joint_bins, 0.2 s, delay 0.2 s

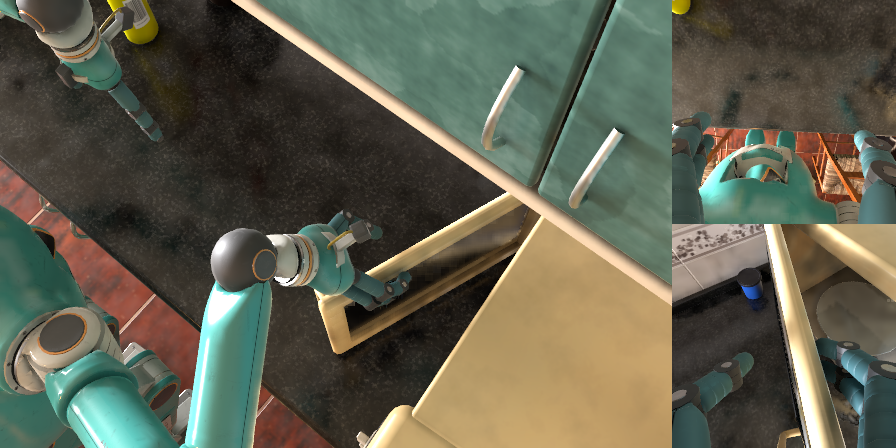R joints 98 126 -44 120 -89 84 -35, 428 -486 1175, 60 -33 -73, -47 -88 0, 56, tips 0 -37 145, 12 36 147, -12 37 147. L joints 156 36 -80 80 -47 101 -8, 367 -60 1199, 0 0 -100, 0 -100 0, 126, tips 0 75 145, 12 -74 147, -12 -74 147. Torso joints 409. Camera 176 -705 2169, 23 28 -93, 64 -76 -7

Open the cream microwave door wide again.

138 79 132 124 101 166 150 114 128 128 128 128 128 128 128 128 128 127 129 128 130 128 127 128 255 128 128 128 128 128 128 128 128 128 129
